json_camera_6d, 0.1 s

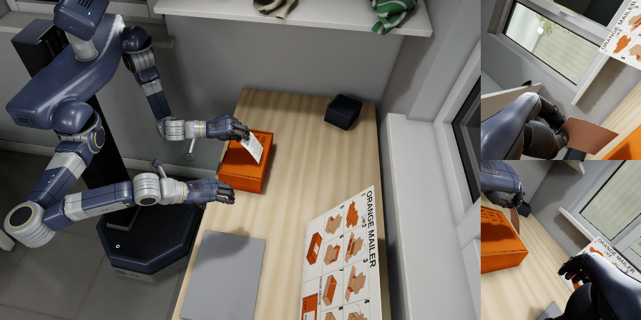R -75 120 1073, 34 52 78, 89 -46 -8, 72, tips 15 3 125, 21 90 126, 4 90 125, -13 91 122, -27 93 108. L 15 -79 1224, 79 22 57, -61 32 72, 0, tips 15 -43 123, 23 -54 124, 6 -54 124, -10 -43 56, -22 -42 51. Base. Camera 1872, -1 -65 -76
{"right": {"position": [-0.075, 0.120, 1.073], "rotation": [-0.318, -0.721, 0.615, 0.886, -0.457, -0.078], "gripper": 0.072, "thumb": [0.015, 0.003, 0.125], "index": [0.021, 0.090, 0.126], "middle": [0.004, 0.090, 0.125], "ring": [-0.013, 0.091, 0.122], "little": [-0.027, 0.093, 0.108]}, "left": {"position": [0.015, -0.079, 1.224], "rotation": [0.029, 0.921, -0.388, -0.609, 0.323, 0.724], "gripper": 0.000, "thumb": [0.015, -0.043, 0.123], "index": [0.023, -0.054, 0.124], "middle": [0.006, -0.054, 0.124], "ring": [-0.010, -0.043, 0.056], "little": [-0.022, -0.042, 0.051]}, "base": [0.000, 0.000, 0.000]}

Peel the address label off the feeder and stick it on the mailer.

{"right": {"position": [-0.074, 0.120, 1.073], "rotation": [-0.318, -0.721, 0.616, 0.886, -0.458, -0.078], "gripper": 0.072, "thumb": [0.015, 0.003, 0.125], "index": [0.021, 0.090, 0.126], "middle": [0.004, 0.091, 0.125], "ring": [-0.013, 0.090, 0.122], "little": [-0.027, 0.093, 0.108]}, "left": {"position": [0.015, -0.077, 1.228], "rotation": [0.028, 0.921, -0.388, -0.611, 0.323, 0.723], "gripper": 0.000, "thumb": [0.015, -0.050, 0.120], "index": [0.022, -0.048, 0.122], "middle": [0.006, -0.051, 0.122], "ring": [-0.010, -0.043, 0.056], "little": [-0.021, -0.042, 0.051]}, "base": [0.000, 0.000, 0.000]}
